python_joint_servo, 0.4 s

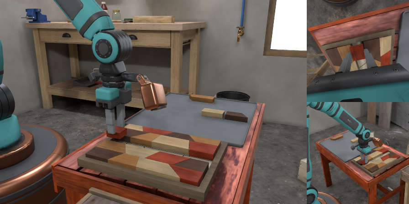R joints -1 6 131 0 43 4, 573 8 629, 0 0 -100, 6 100 0, 38. Camera 939 -603 926, -36 88 -30, 93 38 -1
arm.servo_j([-0.016, 0.102, 2.294, -0.001, 0.744, 0.076])
arm.gripper.move(0.038)

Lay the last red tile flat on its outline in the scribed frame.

arm.servo_j([-0.020, 0.107, 2.296, -0.001, 0.738, 0.079])
arm.gripper.move(0.028)
